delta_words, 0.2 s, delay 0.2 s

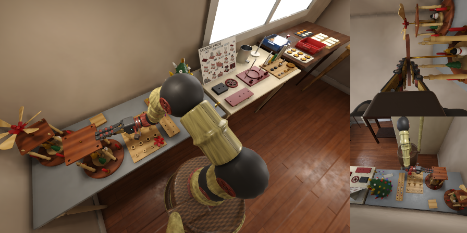R -372 592 266, -91 -2 -41, -2 100 -1, 10. Base. Camera 1590, 0 84 54, 100 0 0

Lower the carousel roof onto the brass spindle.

R left 1 down 11 away 1 tipaway 0 close 9 B500500500
